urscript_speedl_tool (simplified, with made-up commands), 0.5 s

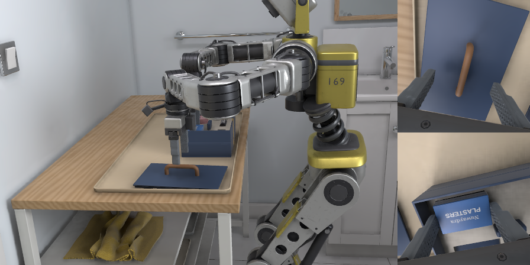R -35 444 1430, -1 100 0, 14 0 99, 75. L -74 456 1212, 0 100 0, 22 0 98, 83. Base. Camera 534, -2 31 95, 100 5 0

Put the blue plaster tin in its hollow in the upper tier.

right: speedl(in_tool([-0.001, 0.000, 0.025, 0.00, 0.00, 0.00]), a=5)
right: rq_move(90)
left: speedl(in_tool([0.000, 0.000, 0.000, 0.00, 0.00, 0.00]), a=5)
left: rq_move(62)
set_base([0.000, 0.000, 0.000])
